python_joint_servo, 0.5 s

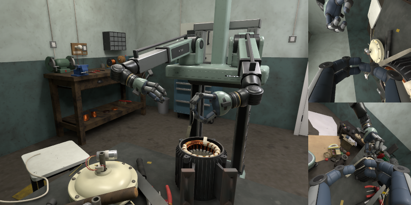R joints 7 78 210 63 -100 -58, 628 -28 258, -14 91 -40, 71 37 60, 18, tips 0 -18 129, 12 17 131, -12 17 131. L joints 14 67 90 91 -60 -119, 667 102 241, 65 -73 -18, -1 24 -97, 0, tips 0 7 129, 12 -5 130, -12 -4 130. Torso joints 692. Camera 1307 350 455, -81 -52 -26, -53 85 -1
right.servo_j([0.129, 1.370, 0.210, 1.105, -1.741, -1.014])
right.gripper.move(0.018)
right.move_thumb(0.000, -0.018, 0.129)
right.move_index(0.012, 0.017, 0.131)
right.move_middle(-0.012, 0.017, 0.131)
left.servo_j([0.238, 1.177, 0.090, 1.580, -1.050, -2.071])
left.gripper.move(0.000)
left.move_thumb(0.000, 0.007, 0.129)
left.move_index(0.012, -0.005, 0.130)
left.move_middle(-0.012, -0.004, 0.130)
torso.move(0.692)

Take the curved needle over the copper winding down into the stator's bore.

right.servo_j([0.129, 1.370, 0.210, 1.106, -1.742, -1.015])
left.servo_j([0.148, 1.280, 0.070, 1.236, -0.631, -1.377])
left.move_thumb(0.000, 0.006, 0.128)
left.move_index(0.012, -0.003, 0.129)
left.move_middle(-0.012, -0.002, 0.129)
